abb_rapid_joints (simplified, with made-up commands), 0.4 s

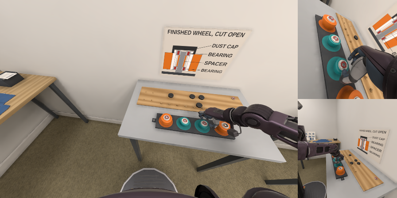R joints 65 94 -82 128 78 -39 4, 374 -284 905, 0 0 -100, 83 55 0, 20, tips 14 17 90, 14 62 92, 5 37 61, -9 34 52, -18 32 48. Torso joints 640. Base. Camera 128 -3 1359, 66 1 -75, 1 -100 0
MoveAbsJ [65.3,93.5,-82.0,128.4,78.2,-39.4,3.8], v10, fine, tool0;
g_MoveTo 20.3;
Set_thumb [14.0,16.7,90.5];
Set_index [13.8,62.3,92.0];
Set_middle [5.4,36.8,60.9];
Set_ring [-8.6,33.6,51.8];
Set_little [-17.9,32.3,48.0];
Set_torso [640.0];
Set_base [0.0,0.0,0.0];

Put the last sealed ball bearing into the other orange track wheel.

MoveAbsJ [66.5,91.9,-78.8,116.9,78.3,-42.3,10.9], v200, fine, tool0;
g_MoveTo 20.6;
Set_thumb [14.1,16.6,90.4];
Set_index [13.8,62.3,91.9];
Set_middle [5.4,37.0,62.1];
Set_ring [-8.6,33.5,54.8];
Set_little [-17.5,32.4,49.4];
Set_base [-0.1,-0.1,0.0];
